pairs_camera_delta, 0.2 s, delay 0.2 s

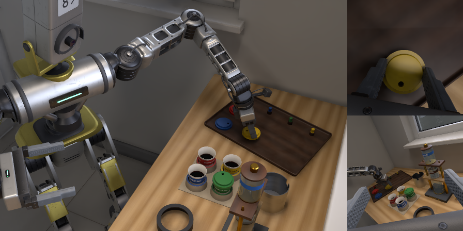R -231 111 848, 93 -19 32, 35 71 -61, 110. L 284 49 1458, 33 72 61, -2 65 -76, 52. Base. Camera 1025, 0 -76 -65

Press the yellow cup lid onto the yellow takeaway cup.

R: position x=+0 y=+0 z=+0 | L: position x=-33 y=+0 z=-62 rotation rx=+0.1 ry=+6.5 rz=+5.5 grip=-5 | base forward=+0 left=+0 turn_left=+0.0
